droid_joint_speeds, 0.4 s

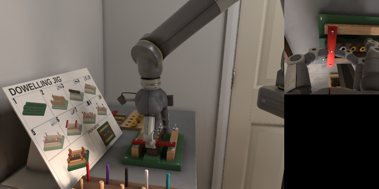R joints -41 47 -52 107 26 63 65, 566 -3 930, -7 -4 -100, -40 -91 6, 14, tips 0 -21 158, 30 99 175, 0 17 161, -30 98 175. Torso joints 799. Base. Camera 743 673 1243, -20 -95 -23, -98 20 2

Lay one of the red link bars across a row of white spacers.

[0.01, 0.01, 0.01, 0.00, 0.01, -0.01, 0.00, 1.00, 0.000, 0.000, 0.000, 0.000, 0.000, 0.000, 0.000, 0.000, 0.000, 0.000, 0.000, 0.000, 0.000, 0.000, 0.000, 0.000]
